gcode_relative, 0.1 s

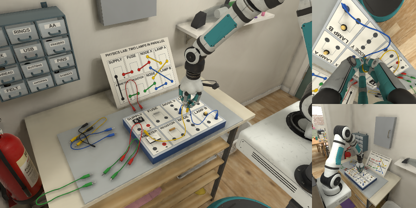R 473 160 155, 0 1 -100, 16 99 0, 3, tips 0 -8 147, 5 2 145, -2 9 146, -11 5 147, -9 -6 148. Base. Camera -129 710 811, 66 -41 -63, -52 -85 1

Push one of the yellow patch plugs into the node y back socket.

G91 G1 X0.8 Y-0.5 Z-8.2 A0.0 B0.0 C0.0 S0.0
